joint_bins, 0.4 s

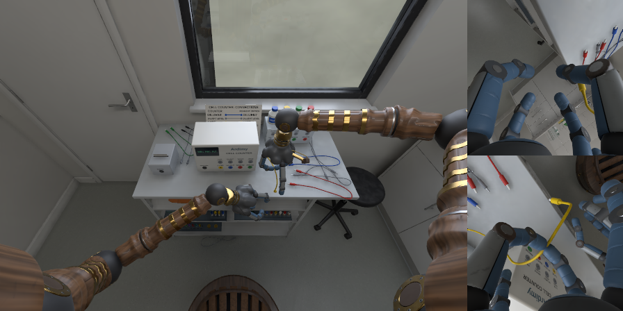R joints 46 88 -108 113 81 -75 -30, 606 -181 1050, 0 -1 -100, -14 99 0, 0, tips 0 -9 163, 115 0 177, 0 9 163, -115 0 177. L joints 63 29 -113 115 37 -60 -115, 505 -119 916, 22 -64 -73, 97 20 12, 57, tips 0 38 179, 38 0 179, 0 -38 179, -38 0 179. Torso joints 502. Base. Head 0 50. Camera 114 -1 1742, 64 0 -77, 0 -100 0

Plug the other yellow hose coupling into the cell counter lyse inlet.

128 128 128 128 128 128 128 0 128 128 128 128 128 128 128 128 128 128 128 128 82 105 174 109 121 111 134 74 128 128 128 128 128 128 128 128 128 128 128 128 128 128 128 128 128 128
